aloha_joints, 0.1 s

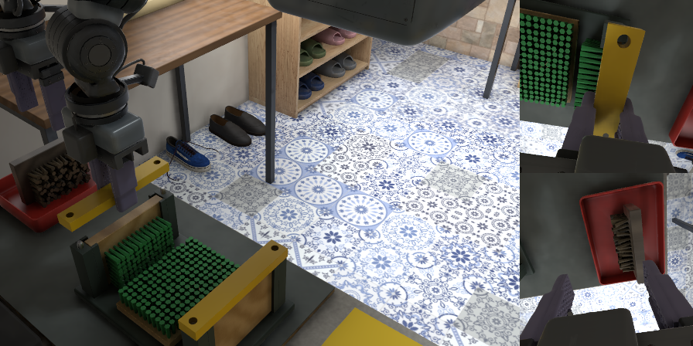R joints -39 132 29 128 -57 14 157, 383 -303 1084, 0 0 -100, 0 -100 0, 75. L joints 117 -15 -124 90 -49 26 -163, 412 -110 1042, 0 0 -100, 0 -100 0, 25. Torso joints 503. Base. Camera 726 387 1488, -62 -51 -60, -63 78 -1
[2.040, -0.254, -2.163, 1.575, -0.847, 0.451, -2.852, 0.26, -0.687, 2.309, 0.511, 2.242, -0.988, 0.240, 2.749, 0.80, 0.503, 0.000, 0.000, 0.000]

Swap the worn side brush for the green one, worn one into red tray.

[2.022, -0.252, -2.177, 1.580, -0.838, 0.430, -2.852, 0.00, -0.687, 2.310, 0.512, 2.242, -0.988, 0.240, 2.749, 0.80, 0.503, 0.000, 0.000, 0.000]
